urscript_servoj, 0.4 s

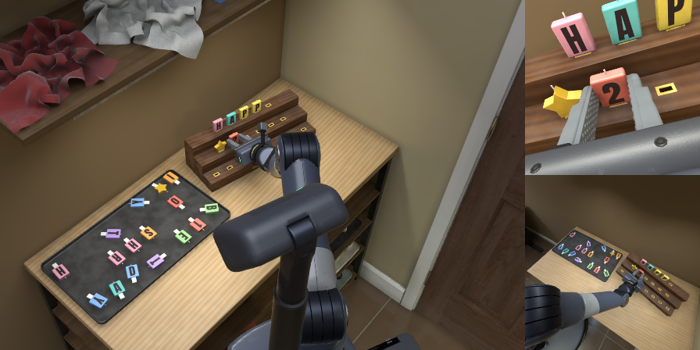R joints 18 70 66 126 36 36, 784 -123 103, 92 20 -34, 21 -98 1, 31. Torso joints 536. Base. Camera -463 421 1461, 59 -31 -74, -42 -91 4
servoj([0.3125, 1.2252, 1.1463, 2.2049, 0.6256, 0.6311])
rq_move(183)
set_torso([0.536])
set_base([0.000, 0.000, 0.0000])

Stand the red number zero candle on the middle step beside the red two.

servoj([0.3145, 1.2235, 1.1503, 2.2025, 0.6262, 0.6313])
rq_move(148)
